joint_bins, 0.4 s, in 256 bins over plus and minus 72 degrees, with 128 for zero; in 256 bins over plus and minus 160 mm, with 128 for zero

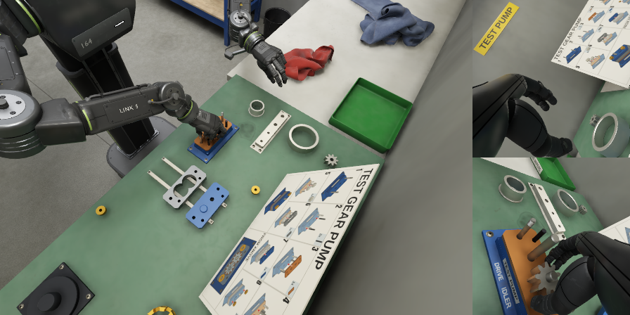R joints 91 28 -110 106 52 -48 62, 511 1 59, -1 0 -100, 82 57 -1, 44, tips 12 10 104, 20 66 106, 5 67 105, -8 35 50, -18 34 45. L joints 85 65 -103 117 -10 -37 81, 599 219 166, 70 1 -72, -65 43 -62, 48, tips 12 -9 104, 20 -70 105, 5 -70 105, -8 -34 55, -18 -33 50. Torso joints 726. Base. Camera 807 -302 690, -25 40 -88, 80 60 4

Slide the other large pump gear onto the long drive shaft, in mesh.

132 131 130 133 128 125 129 140 128 129 128 128 128 128 128 128 128 128 128 132 128 127 131 128 128 128 128 128 128 128 152 128 128 128 128 128 128 128 128 128 128 128 128 128 128 128 128 128 128 128
